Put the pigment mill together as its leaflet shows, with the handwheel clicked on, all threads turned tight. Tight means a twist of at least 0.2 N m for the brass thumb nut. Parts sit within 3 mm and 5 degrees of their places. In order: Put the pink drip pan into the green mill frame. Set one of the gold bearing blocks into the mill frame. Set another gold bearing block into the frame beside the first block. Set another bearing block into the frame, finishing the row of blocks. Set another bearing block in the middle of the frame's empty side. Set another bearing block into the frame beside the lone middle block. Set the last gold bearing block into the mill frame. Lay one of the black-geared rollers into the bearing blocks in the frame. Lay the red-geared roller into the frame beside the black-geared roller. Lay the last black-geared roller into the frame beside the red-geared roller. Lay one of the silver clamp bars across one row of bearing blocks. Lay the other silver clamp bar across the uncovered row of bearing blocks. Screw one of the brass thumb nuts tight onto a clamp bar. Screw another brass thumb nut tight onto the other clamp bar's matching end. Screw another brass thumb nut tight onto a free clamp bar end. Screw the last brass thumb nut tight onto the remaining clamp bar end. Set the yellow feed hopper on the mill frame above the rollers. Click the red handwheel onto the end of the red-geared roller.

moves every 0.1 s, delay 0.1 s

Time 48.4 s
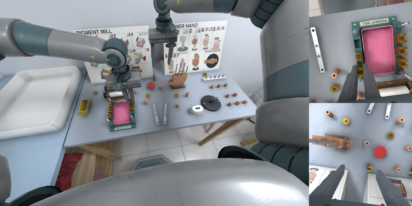C555 R510590380500600500402500482080e586516343 L469612326500600500402500482014e388527312

L500507499
L500507499
L500508499
hold
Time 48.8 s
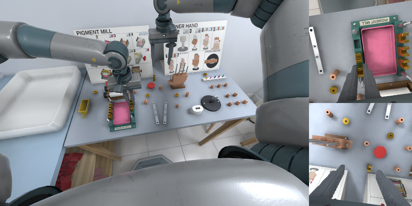C555 R510590380500600500402500482080e586516343 L469614326500600500402500482014e388529312

hold
hold
hold
R495510501500503500460 L500499499501501500510
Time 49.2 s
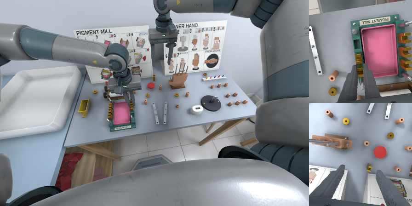C555 R510590379500600500402500482080e586516343 L469615326500600500402500482014e388529312

R489523503500507500460
R480540505500512500467e476519512 L500498499
R475550507501514500500e472523513 L500496500500500500500
R475549507501514500500 L500483500
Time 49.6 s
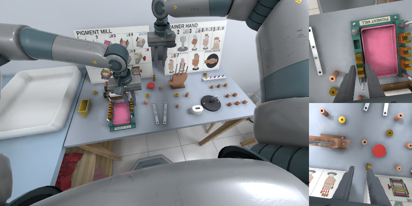C555 R506598381500600499401500490032e581521346 L469615326500600501401500483024e388529312

R479540506501512501500 L497469500
R486525503 L487456501
L474452502500500500540e473473476
R497504499 L456458505500500500540
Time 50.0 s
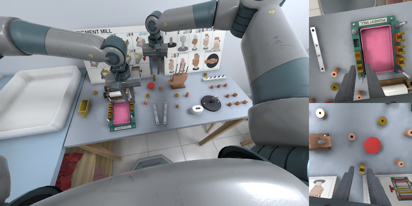C555 R500610383500600500400500502032e576526348 L468606326500600501402500483024e385523308

L441467507500500500540
L428478509500500500523
L420486510e443506450
L415490511
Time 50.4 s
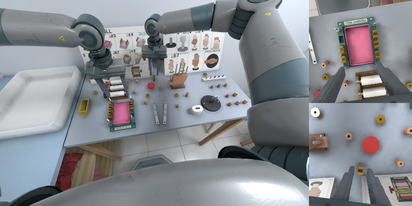C555 R499611383500600500400500503032e576526348 L450596329500600501401501483080e369521295

L413492511
L412492512
L412492512e462513451
L412492512e468510454
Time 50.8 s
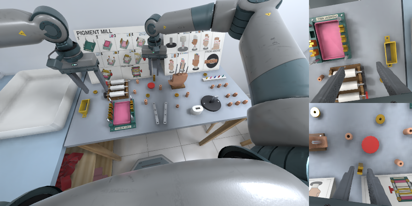C555 R499611383500600500400500503032e576526348 L423594333501600500401501483080e354525278

L412492512
L413492511
L416493511
L428494509
